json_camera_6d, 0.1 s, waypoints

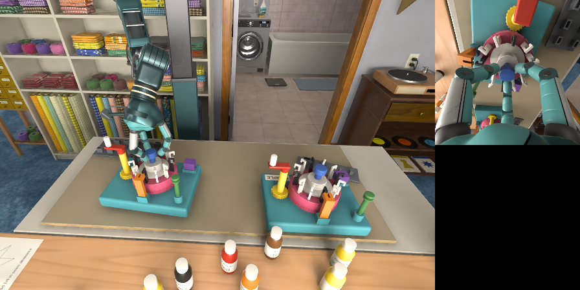R -186 17 659, 0 80 60, 44 -53 72, 34, tips 0 -25 152, 22 13 152, -22 13 153. Base. Camera 559, 0 -80 -59
{"arm": {"position": [-0.186, 0.017, 0.659], "rotation": [-0.896, -0.268, 0.355, 0.445, -0.533, 0.720], "gripper": 0.034, "thumb": [0.000, -0.025, 0.152], "index": [0.022, 0.013, 0.152], "middle": [-0.022, 0.013, 0.153]}, "base": [0.000, 0.000, 0.000]}

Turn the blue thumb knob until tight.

{"arm": {"position": [-0.187, 0.018, 0.659], "rotation": [-0.998, -0.045, 0.052, 0.068, -0.594, 0.801], "gripper": 0.027, "thumb": [0.000, -0.021, 0.152], "index": [0.018, 0.011, 0.152], "middle": [-0.019, 0.011, 0.153]}, "base": [0.000, 0.000, 0.000]}
